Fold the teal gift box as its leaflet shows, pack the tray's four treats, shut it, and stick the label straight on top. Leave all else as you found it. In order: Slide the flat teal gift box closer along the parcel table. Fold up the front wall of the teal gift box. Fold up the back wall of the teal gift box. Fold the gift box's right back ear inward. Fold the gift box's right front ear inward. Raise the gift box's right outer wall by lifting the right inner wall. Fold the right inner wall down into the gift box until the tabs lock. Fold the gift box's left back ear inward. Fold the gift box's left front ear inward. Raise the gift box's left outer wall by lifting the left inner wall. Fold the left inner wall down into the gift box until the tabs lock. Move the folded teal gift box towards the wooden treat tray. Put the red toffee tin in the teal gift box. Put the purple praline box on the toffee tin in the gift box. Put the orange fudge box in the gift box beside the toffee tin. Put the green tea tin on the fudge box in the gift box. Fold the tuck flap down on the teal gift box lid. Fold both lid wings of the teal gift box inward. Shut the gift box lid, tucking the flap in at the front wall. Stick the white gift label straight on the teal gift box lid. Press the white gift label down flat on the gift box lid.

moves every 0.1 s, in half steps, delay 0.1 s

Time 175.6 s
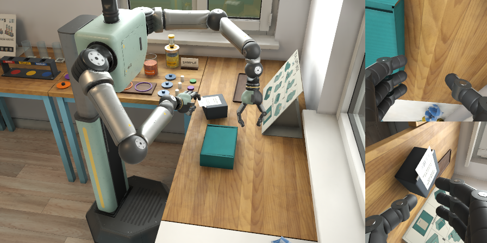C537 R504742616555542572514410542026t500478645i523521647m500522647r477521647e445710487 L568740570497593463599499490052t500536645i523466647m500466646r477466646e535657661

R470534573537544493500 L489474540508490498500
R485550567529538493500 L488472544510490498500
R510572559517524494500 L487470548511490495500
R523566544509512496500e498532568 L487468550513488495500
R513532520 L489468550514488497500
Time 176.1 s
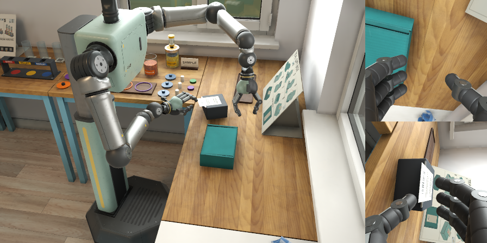C537 R503754630574525562519403516026t500477645i523521647m500522647r477521647e430732510 L565733581503595470600496498052t500536645i523466647m500466646r477466646e534653669

R501508504 L491472539510490498500
hold
L495494503
L496498499
hold
R507500504
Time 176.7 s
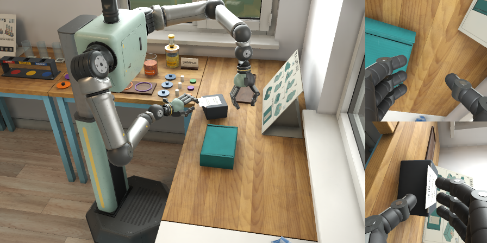C537 R504756632575524562519403515026t500477645i523521647m500522647r477521647e431734513 L564729588506597475600495504052t500536645i523466647m500466646r477466646e533649673

R520502514
R530504522
R532504523
R525502517
R510500508
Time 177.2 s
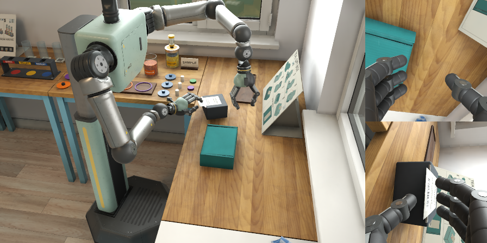C537 R510757636575524562519403515026t500477645i523521647m500522647r477521647e435734518 L564729588506597475600495504052t500536645i523466647m500466646r477466646e533649673

hold
hold
Rt500504500i500496500m500496500r500496500
Rt500506500i500494500m500494500r500494500
Ri500494500
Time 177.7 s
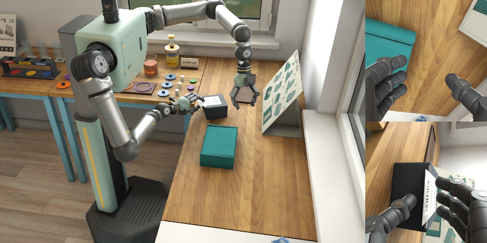C537 R512757637575524562519403515025t500478645i523521647m500521647r477521647e436734519 L564729588506597475600495504052t500536645i523466647m500466646r477466646e533649673

Rt500506500i500494500m500494500r500494500
Rt500506500i500494500m500494500r500494500
Rt500506500i500494500m500494500r500494500
Rt500506500i500494500m500494500r500494500
Rt500506500i500494500m500494500r500494500
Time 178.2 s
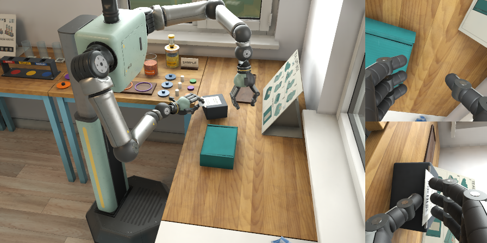C537 R512757637575524562519403515007t500487645i523511647m500512647r477511647e436734519 L564729588506597475600495504052t500536645i523466647m500466646r477466646e533649673

Rt500506500i500494500m500494500r500494500
Rt500502499i500498499m500498499r500498499
Rt500505497i500497498m500497498r500497498
Rt500508496i500496498m500496498r500496498
Rt500509496
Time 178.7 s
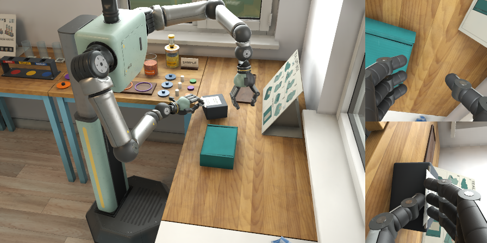C537 R512757637575524562519403515000t500491645i523506646m500507647r477507646e436734519 L564729588506597475600495504052t500536645i523466647m500466646r477466646e533649673

hold
Rm500495498
hold
hold
R497500497
hold
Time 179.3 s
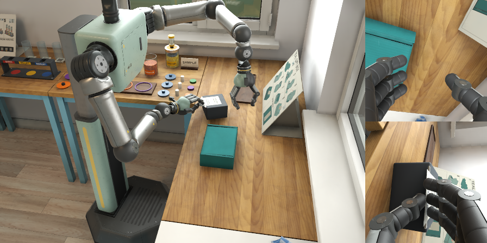C537 R512757637575524562519403515000t500492645i523506647m500507647r477506646e436734519 L564729588506597475600495504052t500536645i523466647m500466646r477466646e533649673

hold
R491490498
R487482497
R483478496
R483472496
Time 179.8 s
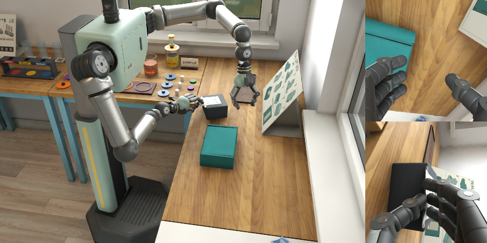C537 R511756637575524562519403516000t500493644i523504646m500507647r477505646e435734519 L564729588506597475600495504052t500536645i523466647m500466646r477466646e533649673

R477454497m500493498e500496490
R472440496t500505498i500498499m500493497r500498499e500496490
R481458496e501498494
R491484498
hold
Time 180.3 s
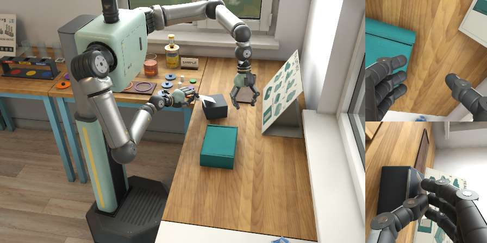C537 R505745636575525562519403515000t500494644i523502645m500508647r477503645e434734516 L564729588506597475600495504052t500536645i523466647m500466646r477466646e533649673

L498498499
hold
hold
R507480461503508503500
R518460420506514507500
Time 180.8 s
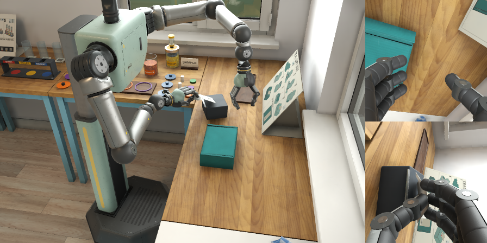C537 R506744633576525560520403514000t500494644i523502645m500508647r477502645e434733515 L564729588506597475600495504052t500536645i523466647m500466646r477466646e533649673

R522456400508516508500
R523464398510518508500e488470433
R523476398508518508500
R523486398508518508500
R523496396508518508500
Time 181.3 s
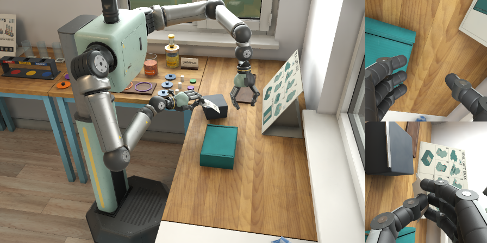C537 R513736608582527551529404504000t500494644i523502645m500508647r477502645e430727500 L564729588506597475600495504052t500536645i523466647m500466646r477466646e533649673

R523500396508518508500e479458437
R525500396508518508500e481452439
R525498397508518508500e480450443
R523500398508518508500e479450445
R523500396508518508500e480448449
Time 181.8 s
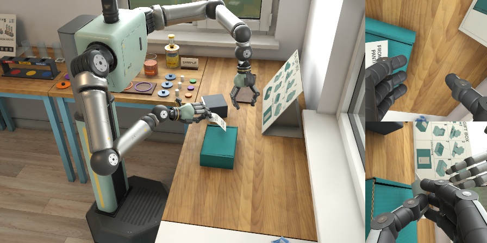C537 R520736579587531538537408491000t500494644i523502645m500508647r477502645e424715483 L564729588506597475600495504052t500536645i523466647m500466646r477466646e533649673

R523498398508518508500e481446453
R522500402508518508500m500492497
R511512442505510505500
R500524482 L497500497502502501500
R492528502 L486512468509506502500e508484447
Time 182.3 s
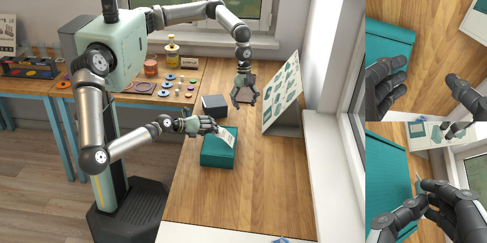C537 R526739557589535529541411480000t500494644i523502645m500508647r477502645e418703472 L564729588506597476600495503052t500536645i523466647m500466646r477466646e533649673

R487528505 L477524438513512501500e510478401
R484528502 L473530420516514500500e507492381
R484528500 L472532418516514500500e498490377
R484526504 L471534422517514502500e488490369
R485524506 L474530426517514502500e478500372
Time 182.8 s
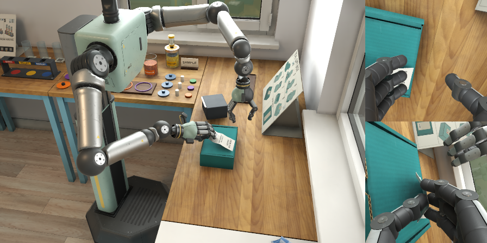C537 R523747558589535529541411480000t500494644i523502645m500508647r477502645e416706474 L558737570502599488600497492052t500536645i523466647m500466646r477466646e535646649

R491514506 L471530422515514501500
L473528430515514501500
Rt500504498i500499500m500491496 L484516457
hold
L499498506500500500500
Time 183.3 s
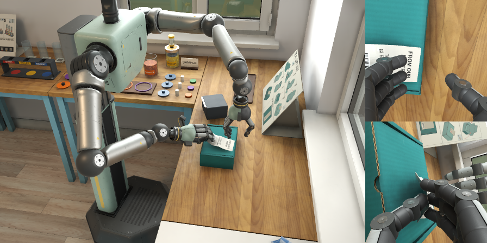C537 R521749558589534529541411480000t500494644i523502645m500508647r477502645e415708475 L553743553500600500598500481052t500536645i523466647m500466646r477466646e527648619

hold
hold
hold
hold
hold
